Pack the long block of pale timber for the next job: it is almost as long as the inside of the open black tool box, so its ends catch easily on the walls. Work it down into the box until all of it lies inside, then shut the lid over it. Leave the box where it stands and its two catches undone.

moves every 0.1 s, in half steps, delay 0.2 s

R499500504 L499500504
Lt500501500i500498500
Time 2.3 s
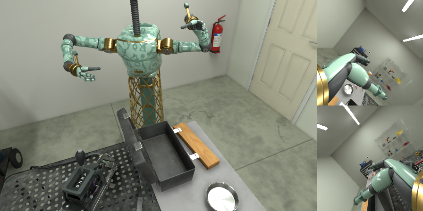C538 R417617467600503496496494400081t513490603i518589604m503590605e364602542 L534572476446499416416499554080t513510603i518411604m503411605e566618540

Lt500507497i500492496m500495498
Lt500513493i500486493m500489494
Lt499517489i500482487m500483488
Lt499514489i500485489m500487490
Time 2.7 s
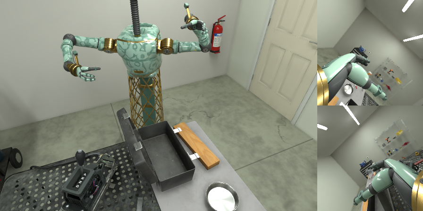C538 R417617467600503496496494400081t513490603i518589604m503590605e364602542 L534572476446499416416499554080t513512603i518410604m503409605e566618540

Lt499509492i500491492m500491493
Li500495495m500494495
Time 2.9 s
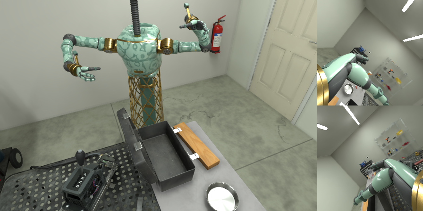C538 R417617467600503496496494400081t513490603i518589604m503590605e364602542 L534572476446499416416499554080t513522597i518399599m503400600e566618540

Lm500496497
Lt501501499i500499499
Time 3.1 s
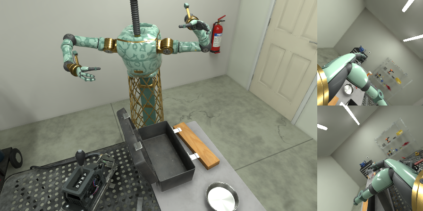C538 R417617467600503496496494400081t513490603i518589604m503590605e364602542 L534572476446499416416499554080t512529591i518392592m503393594e566618540

R500502502 L500502502
R500510502e503510496 L500510502e500510498
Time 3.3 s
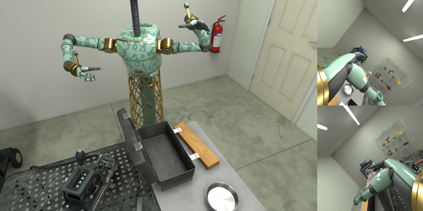C538 R417617467600503496496494400081t513490603i518589604m503590605e364602542 L534572476446499416416499554080t512531590i518390590m503391592e566618540

R499520504e501522496 L497520504e500520498
R499530504e501530496 L497530504e500530500
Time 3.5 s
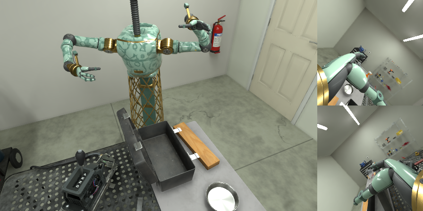C538 R417617467600503496496494400081t513490603i518589604m503590605e364602542 L535572476446499416416499554080t512531589i518390590m503390591e566618540

R497540504e501536494 L499540504e500538502
R499546504e501540494 L500546502e500544502
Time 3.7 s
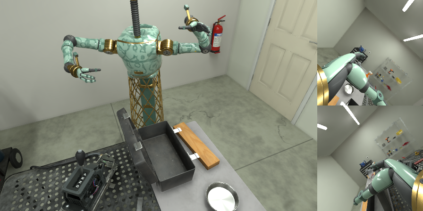C538 R417619467600503496496494400081t513490603i518589604m503590605e364604542 L534574476446499416416499554080t512531589i518390590m503390591e566620540

R500540502e501538494 L500540502e500540502
R500534502e503534496 L499534504e500532500
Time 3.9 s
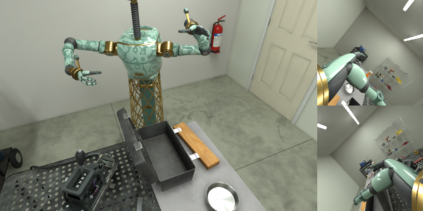C538 R417624467600503496496494400081t513490603i518589604m503590605e364608542 L534579476446499416416499554080t512531589i518390590m503390591e566625540

R499538504e503538496 L499536504e500536500
R499540504e501542496 L499540504e500540498
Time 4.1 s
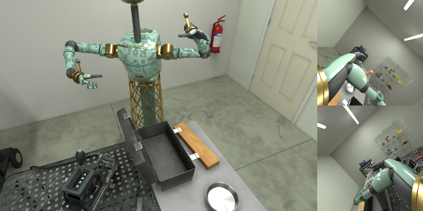C538 R417629467600503496496494400081t513490603i518589604m503590605e364613542 L534584476446499416416499554080t512531589i518390590m503390591e566630540

R499536504e501538496 L499538504e500538498
R500534502e503534496 L499534504e500534498
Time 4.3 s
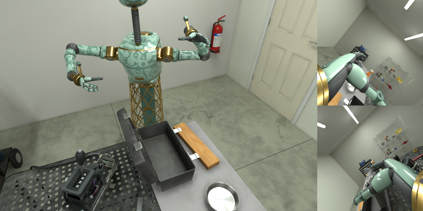C538 R417633467600503496496494400081t513490603i518589604m503590605e364617542 L534588476446499416416499554080t512531589i518390590m503390591e566634540

R500538502e503538496 L500538502e500536498
R499542504e501542496 L498542502e500540498
